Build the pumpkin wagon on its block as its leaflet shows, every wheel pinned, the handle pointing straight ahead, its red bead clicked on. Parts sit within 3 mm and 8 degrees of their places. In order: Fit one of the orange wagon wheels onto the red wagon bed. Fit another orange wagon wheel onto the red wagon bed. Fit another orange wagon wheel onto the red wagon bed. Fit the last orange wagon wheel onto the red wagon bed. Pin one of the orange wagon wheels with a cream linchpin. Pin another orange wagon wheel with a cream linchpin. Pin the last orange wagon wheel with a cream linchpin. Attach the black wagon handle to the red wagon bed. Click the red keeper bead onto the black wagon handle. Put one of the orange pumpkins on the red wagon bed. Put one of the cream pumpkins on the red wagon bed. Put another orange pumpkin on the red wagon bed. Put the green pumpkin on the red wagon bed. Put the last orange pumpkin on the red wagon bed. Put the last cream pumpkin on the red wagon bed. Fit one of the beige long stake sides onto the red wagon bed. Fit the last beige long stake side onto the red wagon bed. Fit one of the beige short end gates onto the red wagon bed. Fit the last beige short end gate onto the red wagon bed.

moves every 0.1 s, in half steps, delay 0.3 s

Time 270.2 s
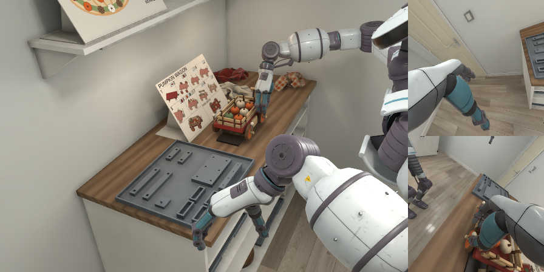C532 R557696623500600500452500412036t521530653i533586655m509586655e676626640 L505657396500600500600500508119t521514652i530370654m506370654e600632309

hold
R500500496
hold
hold
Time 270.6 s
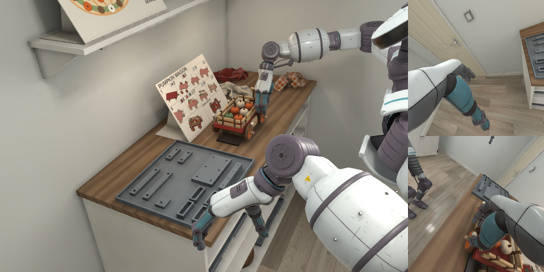C532 R557696622500600499452500412036t521530653i533586655m509586655e676626640 L505657396500600500600500508119t521514652i530370654m506370654e600632309

hold
R502488505
R505474507m500501500
R509462505t500496500i500504500m500504500e512482499
R514458494t500492500i500507500m500508500
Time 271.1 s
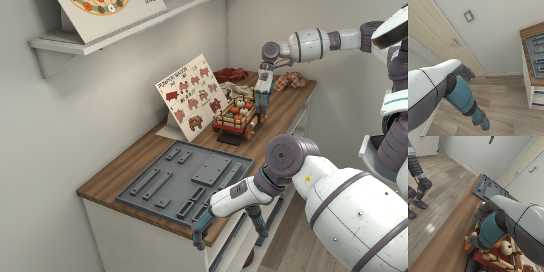C532 R557696622500600500452500412036t521530653i533586655m509586655e676626640 L505657396500600500600500508119t521514652i530370654m506370654e600632309

R527452478t500490500i500510500m500510500
R542450465t501489500i500510500m500511500
R556446457t501490500i500510500m500510500
R562446449i500506500
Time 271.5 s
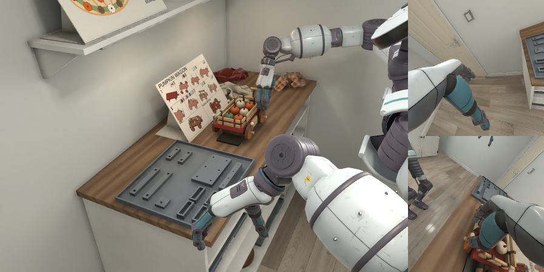C532 R559689623500600500452500412044t521526653i533590655m509590655e678623639 L505657397500600500600500508119t521514652i530370654m506370654e600632309

R563444447
R563448447t500499500
R558456453
R549468462
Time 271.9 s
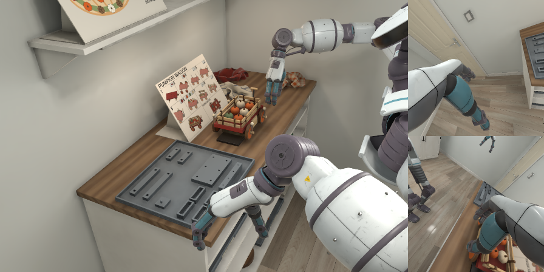C532 R570678614499600500452500412068t522514653i533602655m509603655e690622637 L505657396500600500600500508119t521514652i530370654m506370654e600632309

R534482473
R523496481
R510502489
R502502496
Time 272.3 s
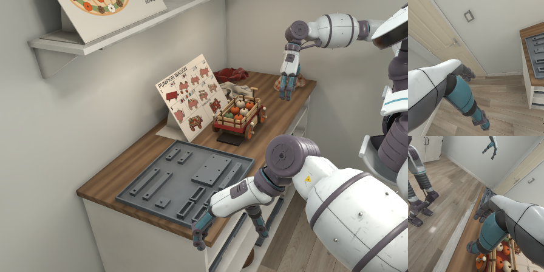C532 R582669604499600500452500412070t522513653i533603655m509604655e702621634 L505657396500600500600500508119t521514652i530370654m506370654e600632309

hold
hold
hold
hold
